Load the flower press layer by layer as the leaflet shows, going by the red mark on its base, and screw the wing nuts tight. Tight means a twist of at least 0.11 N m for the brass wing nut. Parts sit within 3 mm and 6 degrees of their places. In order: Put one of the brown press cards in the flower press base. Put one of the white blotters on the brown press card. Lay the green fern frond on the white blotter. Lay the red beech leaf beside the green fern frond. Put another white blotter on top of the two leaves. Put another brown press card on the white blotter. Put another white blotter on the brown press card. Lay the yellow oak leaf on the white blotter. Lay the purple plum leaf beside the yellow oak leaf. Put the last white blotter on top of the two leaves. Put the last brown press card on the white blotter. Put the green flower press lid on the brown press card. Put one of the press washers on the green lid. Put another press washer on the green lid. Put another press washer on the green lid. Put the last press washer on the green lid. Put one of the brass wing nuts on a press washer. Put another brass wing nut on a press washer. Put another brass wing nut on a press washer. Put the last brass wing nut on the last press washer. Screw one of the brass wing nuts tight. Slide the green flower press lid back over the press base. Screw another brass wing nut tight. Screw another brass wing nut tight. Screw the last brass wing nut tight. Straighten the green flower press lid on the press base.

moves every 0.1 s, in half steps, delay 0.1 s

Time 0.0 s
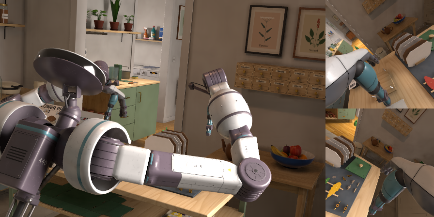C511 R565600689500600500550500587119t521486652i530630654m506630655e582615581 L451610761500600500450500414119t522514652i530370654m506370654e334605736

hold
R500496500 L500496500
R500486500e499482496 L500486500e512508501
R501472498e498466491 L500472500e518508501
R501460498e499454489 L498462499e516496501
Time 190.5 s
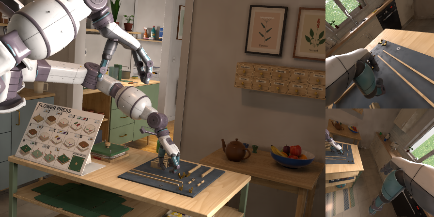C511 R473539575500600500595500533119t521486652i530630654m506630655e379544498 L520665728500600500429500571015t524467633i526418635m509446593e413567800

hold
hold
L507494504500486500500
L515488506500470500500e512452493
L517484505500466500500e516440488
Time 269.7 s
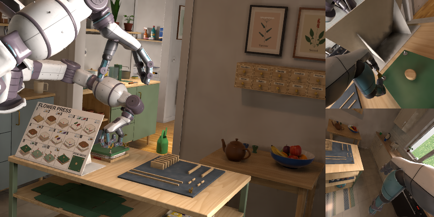C511 R473539575501600500595500533119t521486652i530630654m506630655e379545498 L447652767500600499576501565017t524468633i526417635m509445579e376566826

hold
hold
hold
hold
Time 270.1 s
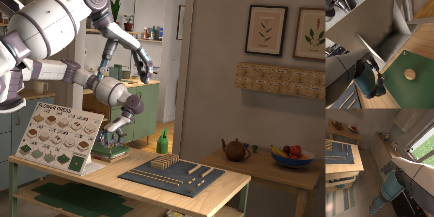C511 R473539575500600500595500533119t521486652i530630654m506630655e379545498 L447652767500600499576500565017t524468633i526417635m509445579e377566826

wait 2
L499504502
L501508504
L501510502
L499510502
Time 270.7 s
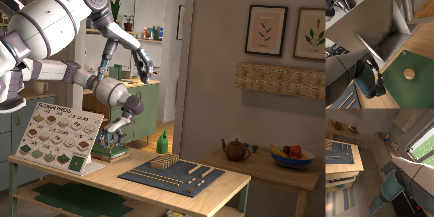C511 R473539575500600500595500533119t521486652i530630654m506630655e379545498 L447653767500600500576500565017t524468633i526417635m509445579e377567826

L500510500
L500508500
hold
hold
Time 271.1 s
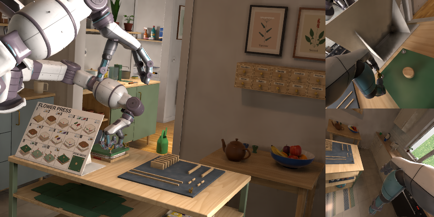C511 R473539575501600500595500533119t521486652i530630654m506630655e379545498 L447655767500600500576500565016t524468633i526417635m509445579e377568826

L500504500
hold
hold
hold
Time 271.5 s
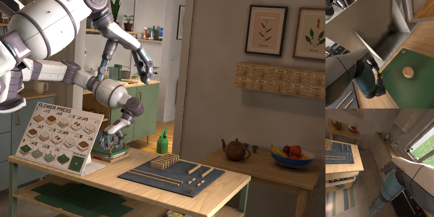C511 R473539575500600500595500533119t521486652i530630654m506630655e379545498 L447656767500600500576500565016t524467633i526417635m509445579e377568826

hold
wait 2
L500494500
L500488500
L500490500
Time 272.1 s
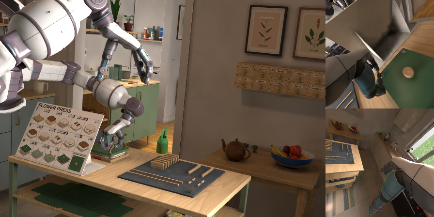C511 R473539575500600500595500533119t521486652i530630654m506630655e379545498 L448654767500600500576500565016t524467633i526418635m509445579e377567826

hold
hold
hold
hold
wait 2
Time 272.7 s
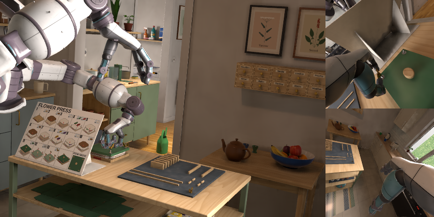C511 R473539575500600500595500533119t521486652i530630654m506630655e379545498 L447654767500600500576500565015t524467632i526418635m509445579e377567826

L499504498
L499508498
L499510498
L501510498
L500510500
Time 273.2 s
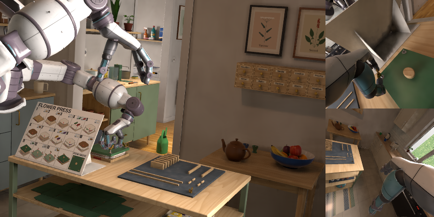C511 R473539575500600500595500533119t521486652i530630654m506630655e379545498 L447656767500600500576500565015t524467632i526418635m509445579e377568825

L500508500
L500504500
hold
Lt499495499i501508498m500499500
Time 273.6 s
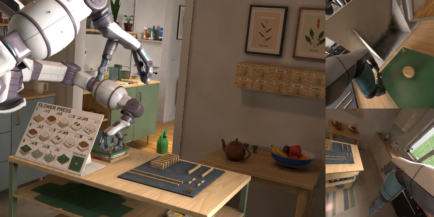C511 R473539575500600500595500533119t521486652i530630654m506630655e379545498 L447657767500600499576500565015t524467632i526419635m509445579e377569825

hold
hold
L500506500
L500510500
